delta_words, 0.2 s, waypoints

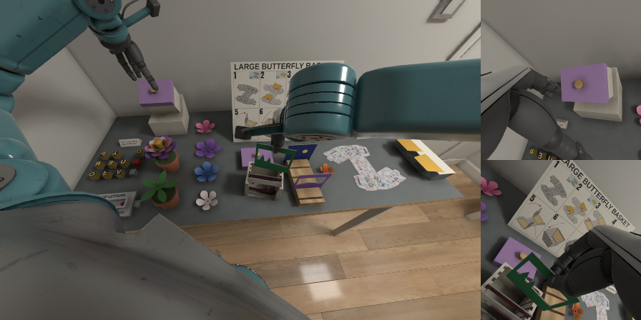R 90 296 270, 1 100 5, 15 -5 99, 0, tips 16 40 124, 21 53 125, 4 52 126. L -274 225 461, 14 99 6, 72 -6 -69, 96, tips 15 12 123, 21 -106 124, 4 -106 125. Base. Camera 509, 0 79 61, 100 0 0

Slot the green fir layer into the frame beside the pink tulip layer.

R left 13 near 3 cw 1t499509497i499496499m500496498 L right 1 tipaway 0 B500501500
